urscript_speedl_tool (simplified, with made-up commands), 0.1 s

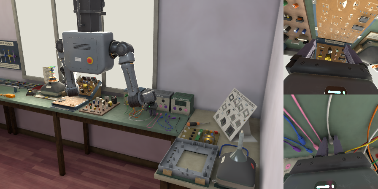R 98 869 2017, 14 92 36, -93 0 37, 21. L -635 703 2249, 16 92 36, -92 0 40, 94. Base. Camera 887, 0 33 95, 100 0 0

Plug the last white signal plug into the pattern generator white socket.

right: speedl(in_tool([0.001, 0.001, 0.005, 0.00, 0.00, 0.00]), a=5)
right: rq_move(254)
left: speedl(in_tool([0.000, 0.000, 0.000, 0.00, 0.00, 0.00]), a=5)
left: rq_move(0)
set_base([0.000, 0.000, 0.00])
